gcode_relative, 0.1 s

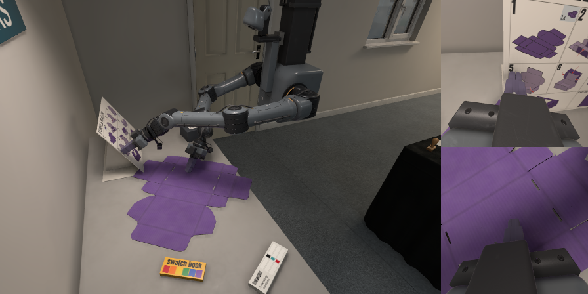R 554 154 30, 51 39 -77, 61 -79 0, 0. L 831 80 146, 83 -12 -54, -14 -99 0, 0. Base. Camera 660 1065 760, -24 -80 -55, -96 27 2

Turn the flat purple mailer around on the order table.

T1 G91 G1 X-0.5 Y0.2 Z-2.9
T2 G91 G1 X0.0 Y0.0 Z0.0 A0.0 B0.0 C0.0 S5.0
